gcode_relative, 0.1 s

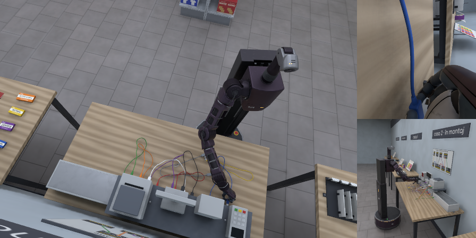R 612 -128 820, 68 -12 -72, 19 98 1, 4, tips 17 28 91, 15 51 92, 6 38 53, -9 36 47, -18 35 43. Base. Camera 710 -516 2210, -43 5 -90, 0 100 6

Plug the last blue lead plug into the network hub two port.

G91 G1 X1.2 Y-0.7 Z-0.6 A0.0 B0.0 C0.0 S0.0
